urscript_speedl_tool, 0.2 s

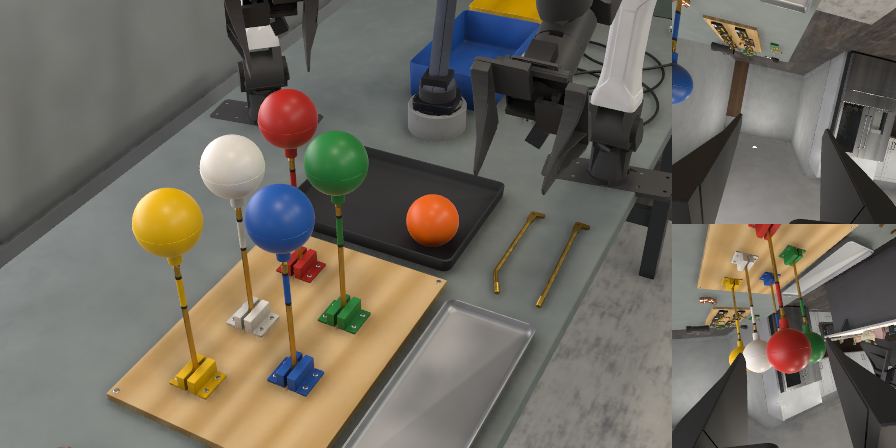R -103 581 1130, 14 57 -81, 98 0 17, 75. L 166 572 837, -46 40 -79, 87 1 -50, 75. Camera 842, -3 60 80, 100 4 0

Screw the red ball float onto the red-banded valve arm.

halt
